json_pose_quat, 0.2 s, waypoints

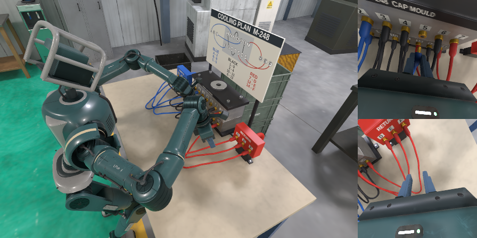R 474 -344 210, 36 -13 -92, -34 -94 0, 28. L 602 -54 140, 58 0 -82, -1 -100 -1, 16. Base. Camera 118 -764 808, 33 67 -67, 90 -44 1
{"right": {"position": [0.474, -0.344, 0.210], "rotation": [0.034, 0.966, -0.168, 0.193], "gripper": 0.028}, "left": {"position": [0.602, -0.054, 0.140], "rotation": [0.003, -0.953, 0.009, -0.304], "gripper": 0.016}, "base": [0.000, 0.000, 0.000]}

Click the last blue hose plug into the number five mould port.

{"left": {"rotation": [0.003, -0.953, 0.008, -0.303], "gripper": 0.000}}
